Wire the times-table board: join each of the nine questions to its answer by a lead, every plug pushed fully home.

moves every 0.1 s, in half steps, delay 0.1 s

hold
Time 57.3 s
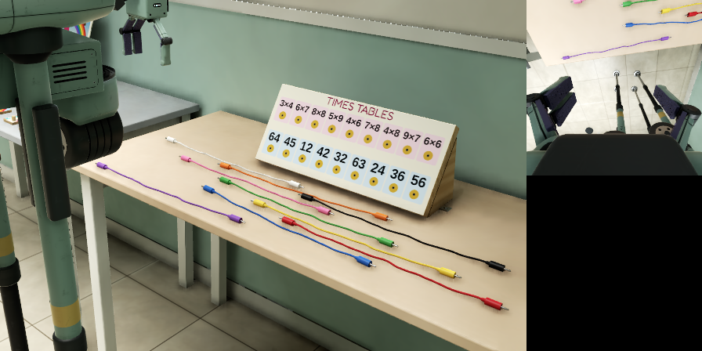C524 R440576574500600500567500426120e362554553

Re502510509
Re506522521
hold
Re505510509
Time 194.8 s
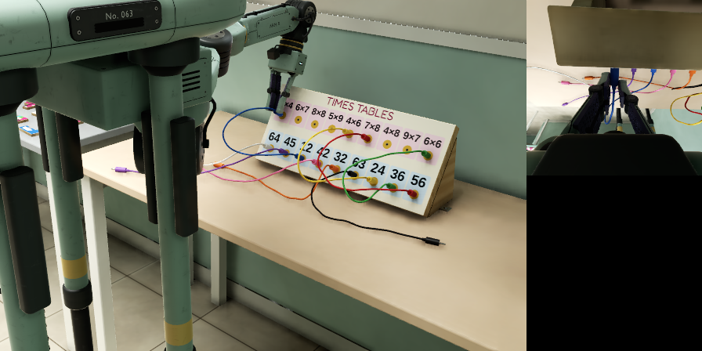C524 R514618631479594473579500439013e473571575

R513512517
R513514517
R513516517
R512514516
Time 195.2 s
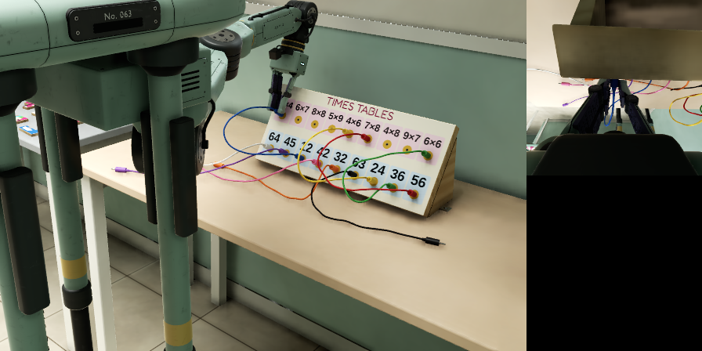C524 R515619633479594472579500439014e479573575

R509512511
R505506506
R500504503
R498502501
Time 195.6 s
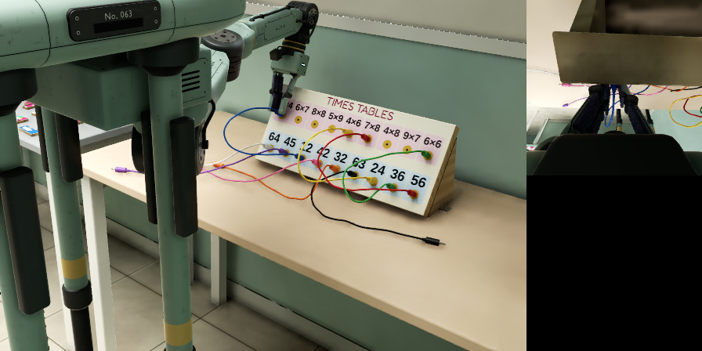C524 R515619633479594473579500439013e480573575

hold
hold
R502502503
R505506506
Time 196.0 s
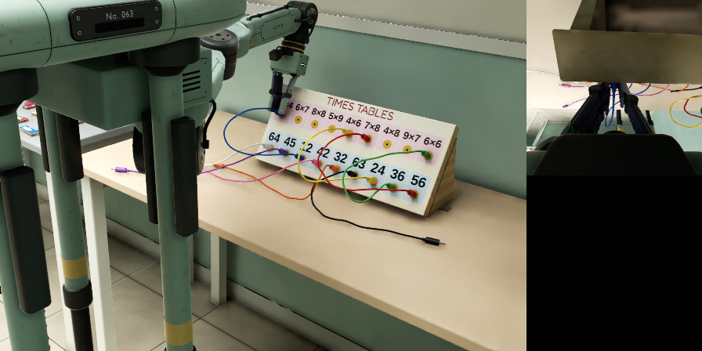C524 R515619633480594474579500439013e477572575

R511510514
R515516519
R516516521
R511512514
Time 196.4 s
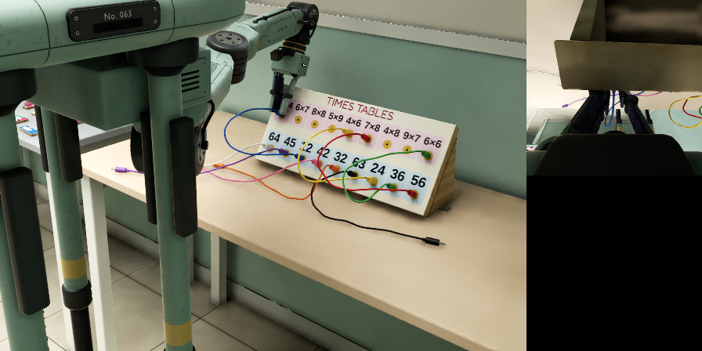C524 R516620634479593472579499439013e483574574

R506508508
R500502503
R498502501
hold
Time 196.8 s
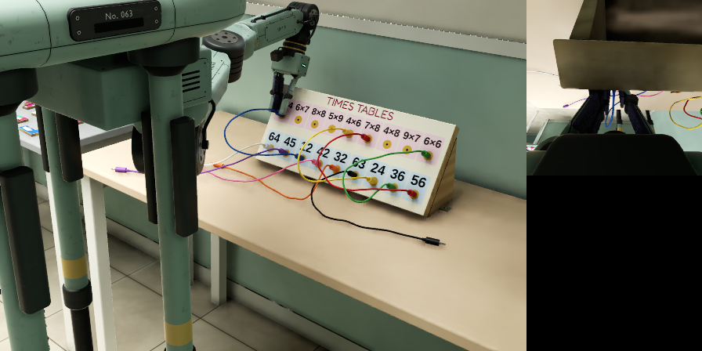C524 R516620634479594473579500439013e481573575

hold
R501500502502500499513
hold
hold
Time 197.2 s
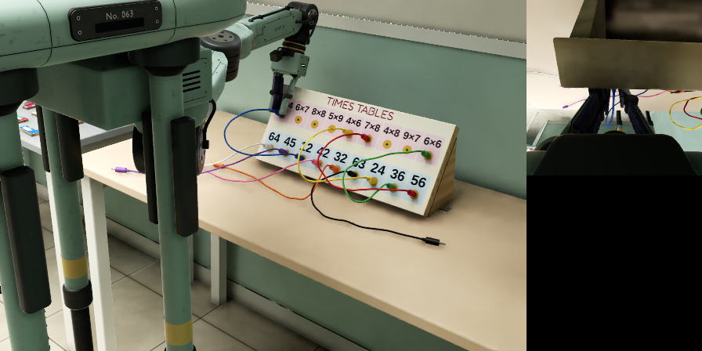C524 R516620634480594474579500439015e479573575

hold
hold
hold
R500496500500498500500
R498472501502494499500e510480497
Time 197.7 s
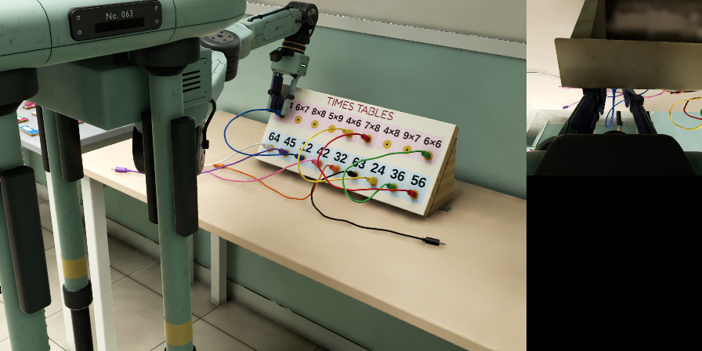C524 R516620634480594474579500439026e478573575

R491446502503486498500e501458492
R461438495508468497500e434446493
R425450485511450494500e363442492
R399474477512442493500
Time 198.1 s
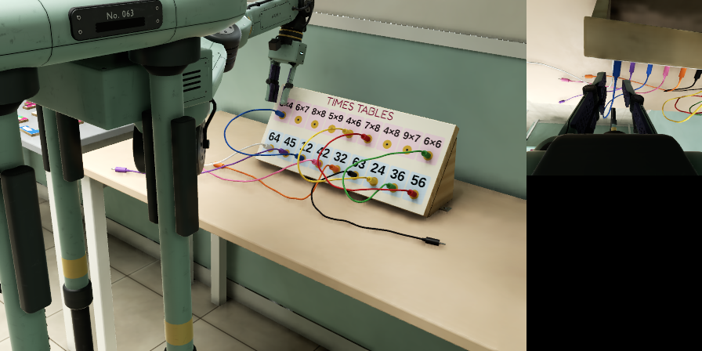C524 R513611633484595475586501449026e474565574

R394490473514440495500
R390504469515438496500
R390512469515440496500
R394520471513442497500e371494440
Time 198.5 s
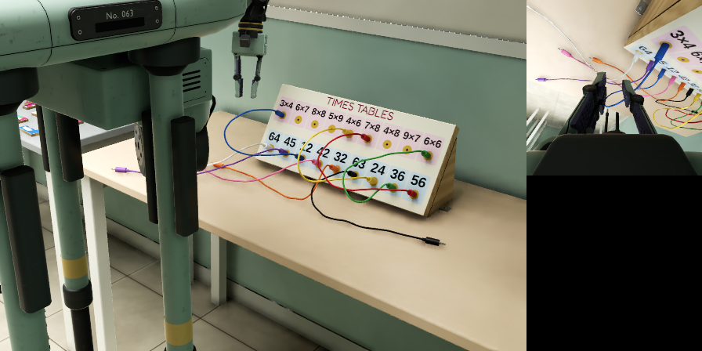C524 R490608628497598482599501490026e438557567

R392530472513440500500e378522443
R399538474512442503500e393530443
R398544475514440505500e402536442
R402544474513442507500e418526439
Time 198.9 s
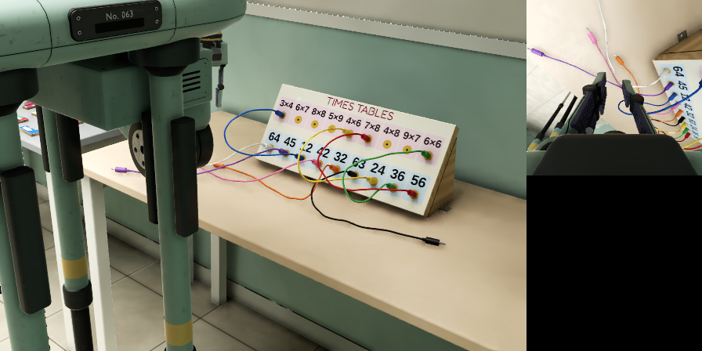C524 R468614622503600493594500533026e412559554

R400548476512442509500e431514437
R400550476510442510500e446498436
R402550474509442511500e455494439
R398550472510440513500e456512446
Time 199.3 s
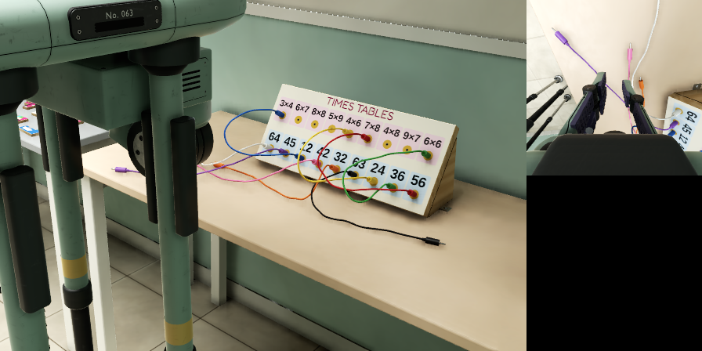C524 R447624617498600503572500570026e397562541

R402548474507442512500e459530456
R412544477504448512500
R423538479504454512500
R441528482503464510500
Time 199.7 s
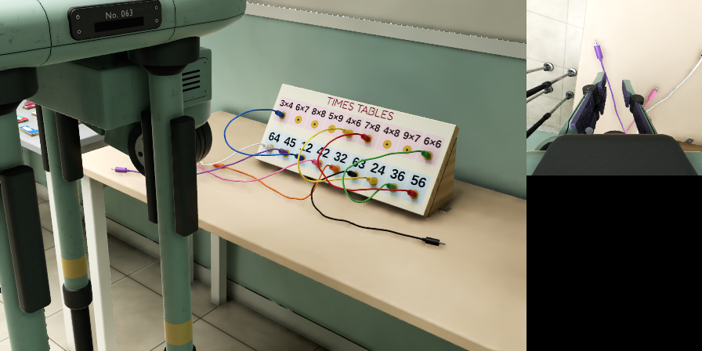C524 R426634612487599505537500593026e388566531

R459520489502476506500
R478512494501488504500
hold
hold
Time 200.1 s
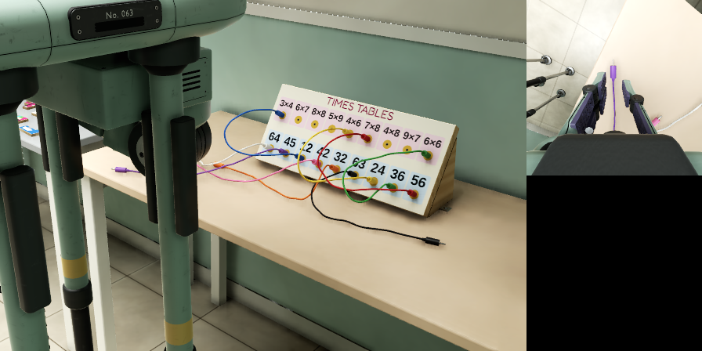C524 R417639609482598504518500598026e386567527

hold
R500520500
R502542499
R502558499e496522505
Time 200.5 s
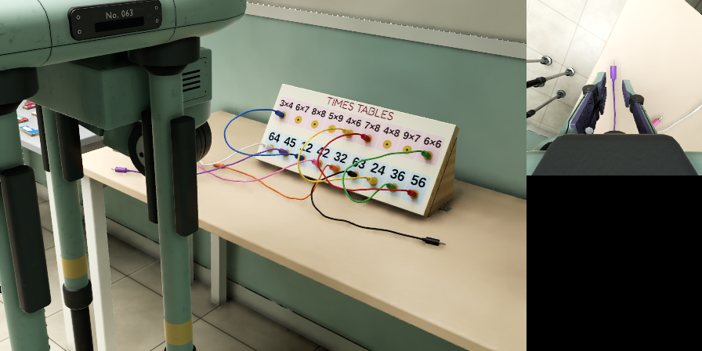C524 R417640609481598504518500598026e386567528

R502560499e499522508
R499550498
R499536498
R500518500
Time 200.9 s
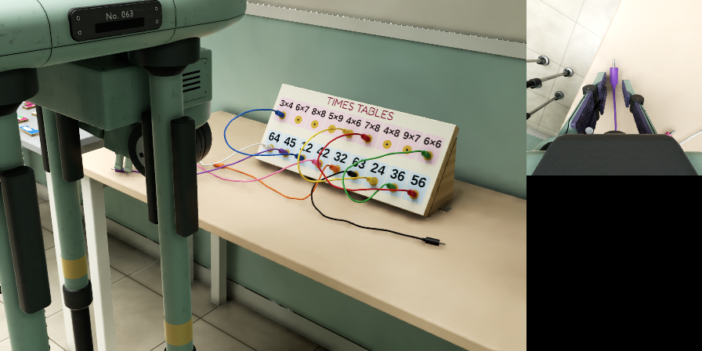C524 R417652609481598503518500598026e386572529

hold
hold
R502506499500500500474
hold
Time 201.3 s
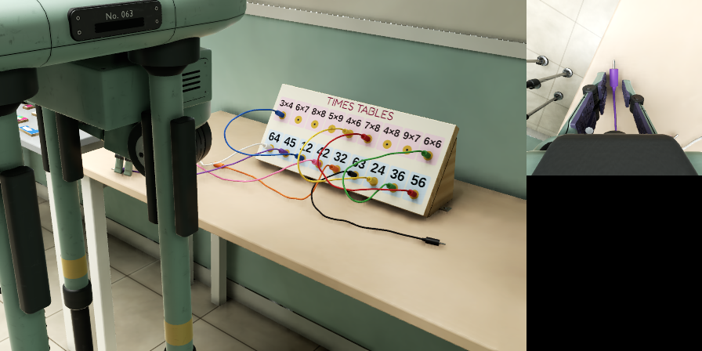C524 R417654609481598504518500598026e385574529

hold
hold
hold
hold
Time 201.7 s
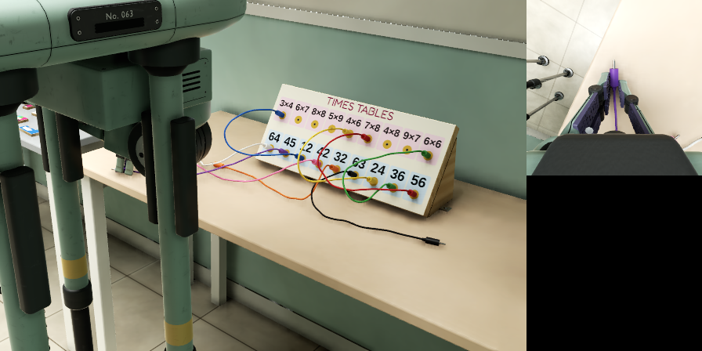C524 R417654608481598503518500598013e385574529

hold
hold
R504488502499502498500
R508460501500506497500
R524430499499518496500e503466490
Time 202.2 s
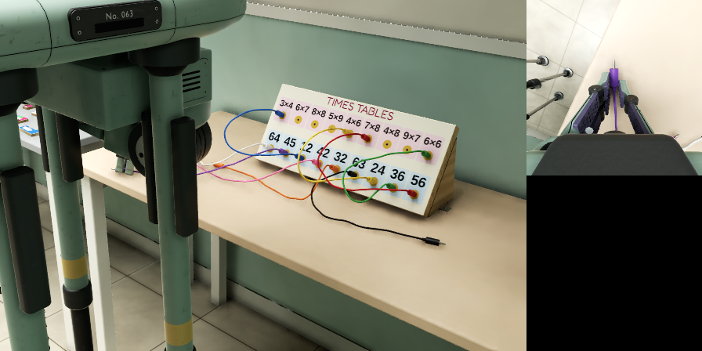C524 R417653608481598503519500598013e386573529

R549412495498536491500e507460492
R572412492494546489500e510466500
R585420490493550488500e513478510
R594422491491552489500e519480521
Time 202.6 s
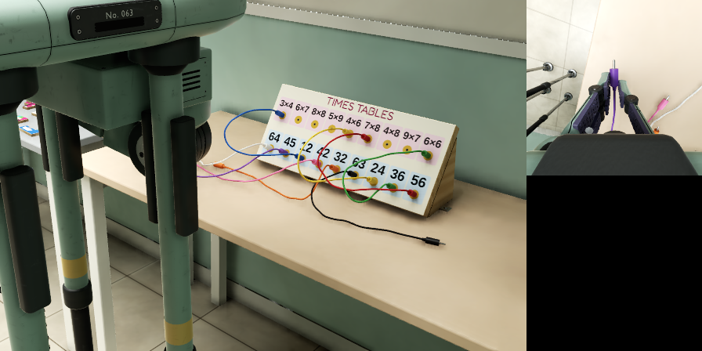C524 R427637608488599506540500592013e387566528

R595422490491552489500e523482530
R600426489490552490500e529484538
R603434489490552490500e535486546
R605444489488552491500e541490554
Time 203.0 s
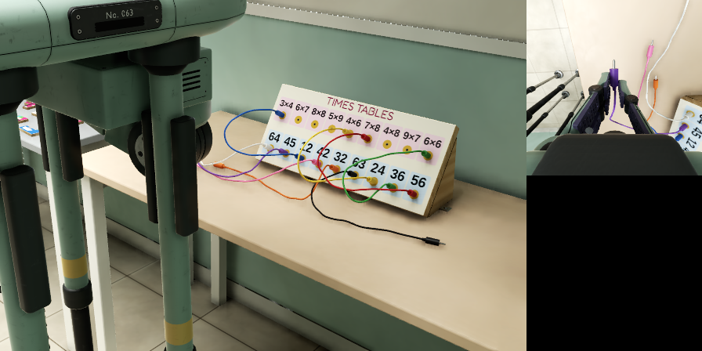C524 R447620605497600503572500570013e391562534

R611456487488552491500e550494562
R617468485487552493500e560498568
R616482487486550495500e565504568
R619492487488550497500e575506571
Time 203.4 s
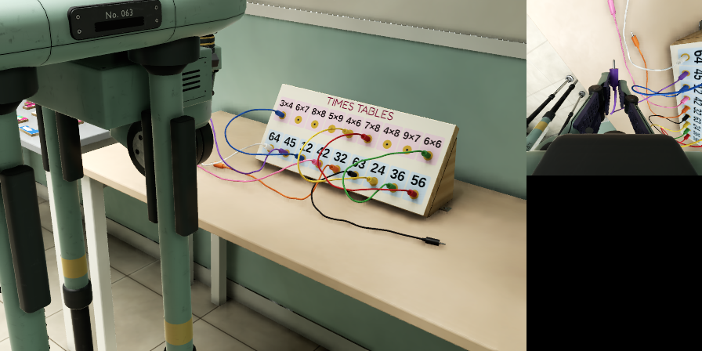C524 R470610602502600494593500538013e402560546

R623498486488552497500e586510573
R620500486488550497500e594508566
R616502487487550500500
R620500486487552500500
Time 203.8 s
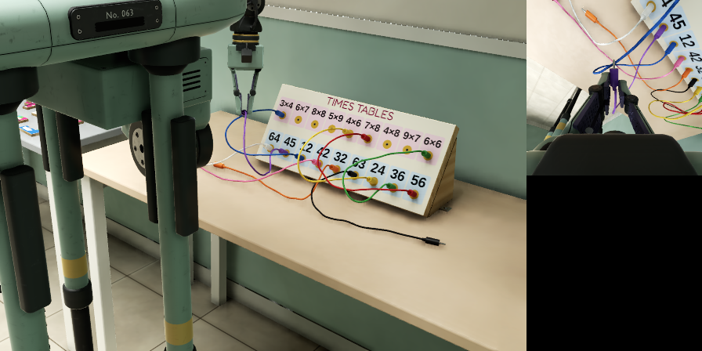C524 R496609599500599484600501501013e420562561

R620500486488550501500
R620502489490550503500e632508540
R617506491489550506500e642502527
R605514505489548506500e637494511
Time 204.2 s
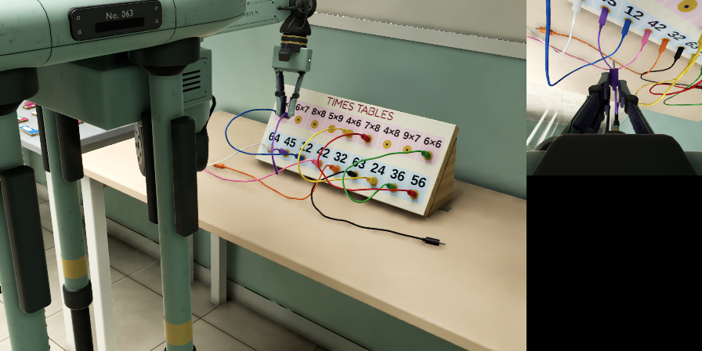C524 R521609597490597476593500463013e447565572

R586526527492544503500e626504504
R559530538497530502500e596516500
R535528536e560520499
R520520525e532512498
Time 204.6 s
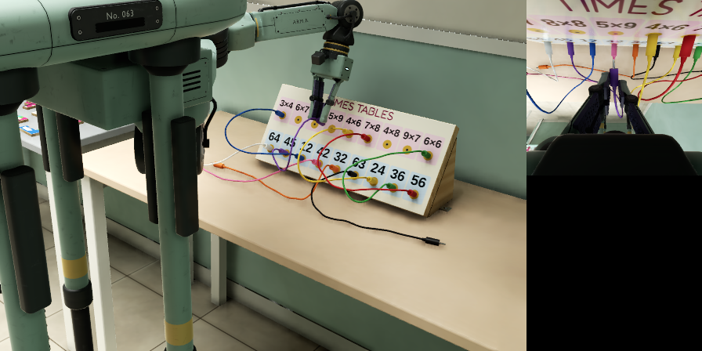C524 R540614600479594474578500437013e474566574

R505510514502500499500
hold
hold
hold
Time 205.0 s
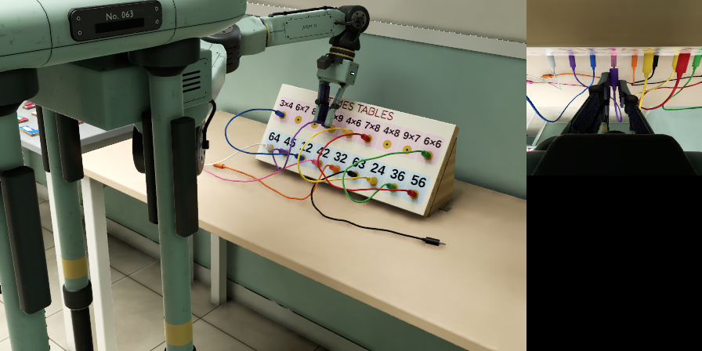C524 R543616604479594474576500435013e478568574

hold
R502504506
R506506511500502500500
R510510513
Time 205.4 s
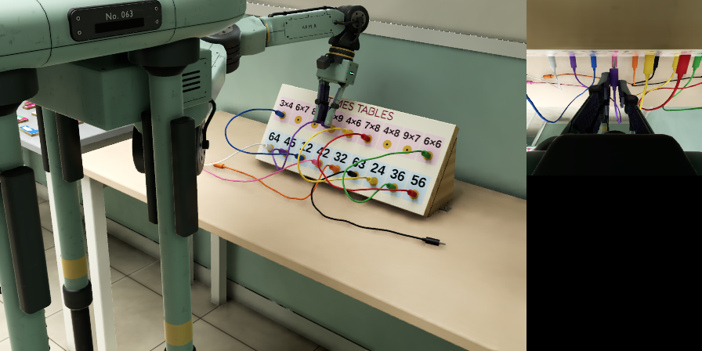C524 R543617604479594474577500436013e479568574

R509510511e518496497
R506506508
hold
hold
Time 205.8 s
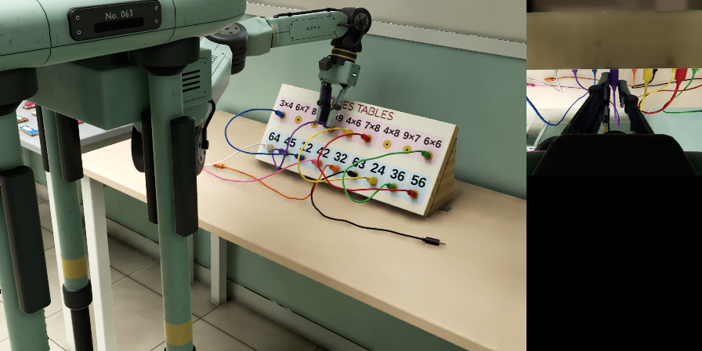C524 R544618606478594474576500435013e482568573

hold
R507508510
R512512516
R513514517
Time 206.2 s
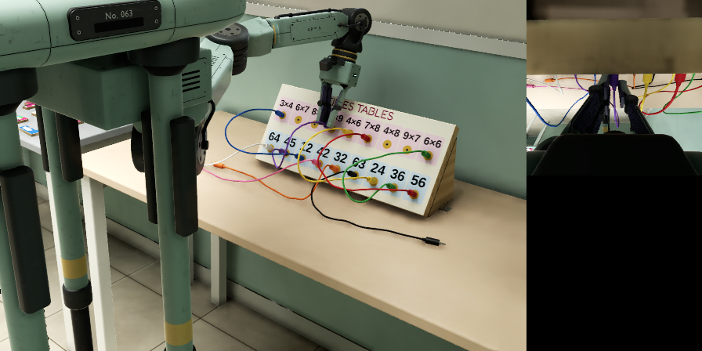C524 R545618607478594474576500435013e483569573

R515516519
hold
hold
R501504502
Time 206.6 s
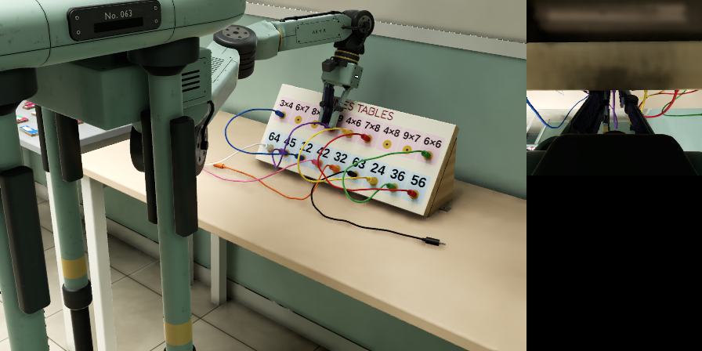C524 R546619608477594473576500435013e487570572

R499500498
R498500497
hold
R499498498
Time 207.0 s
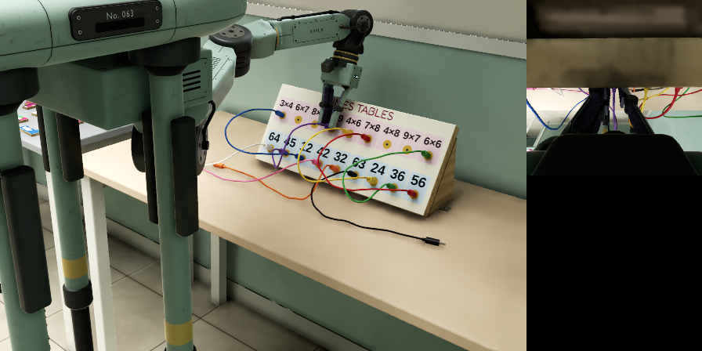C524 R546620608479594475576500435013e485570573

hold
R499498498500500500513
hold
hold
hold
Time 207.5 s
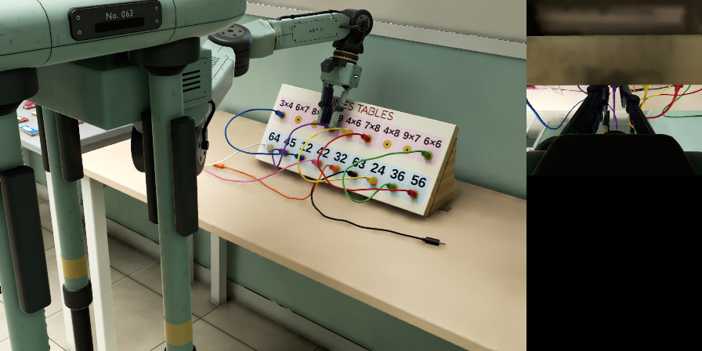C524 R546619608479595475576500435020e484569573

hold
hold
R500496500
R498472504500496500500
R491446512503490498500
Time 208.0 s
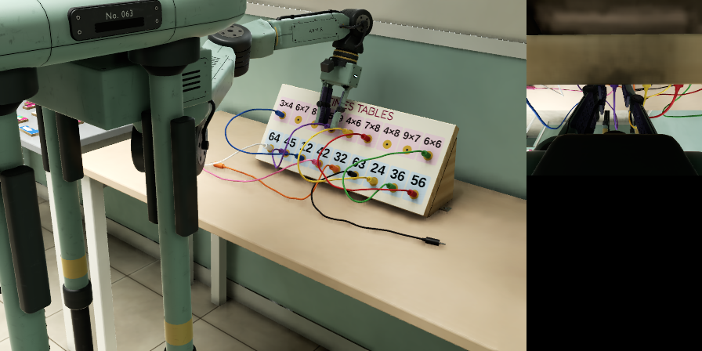C524 R546619608479594475576500435026e484569573

R461440528506478495500e463466498
R426452545510468493500e425466505
R403474554511462494500e402478504
R397492554512460493500e397484504
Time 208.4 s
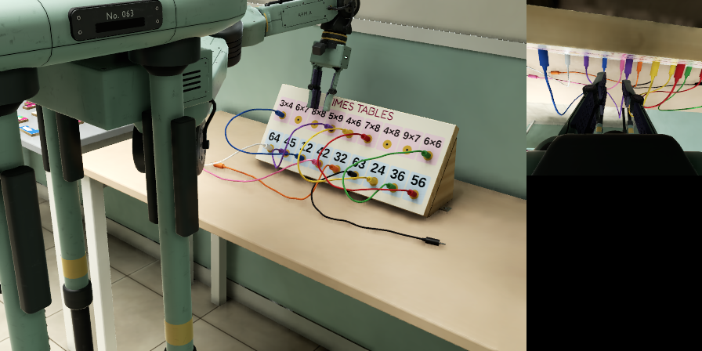C524 R538608613485596477585500447026e477563573

R396500555514460495500e400488498
R394500556512460496500e408490492
R397500554512462496500e421492490
R396502555513460497500e426492486
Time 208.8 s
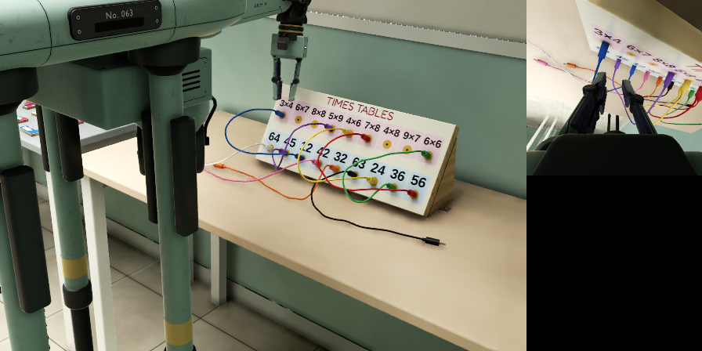C524 R516607625495598483597500474026e456561572

R396506555514460499500
R394510556514460502500
R396522555514462502500
R397532554514462502500e447510487
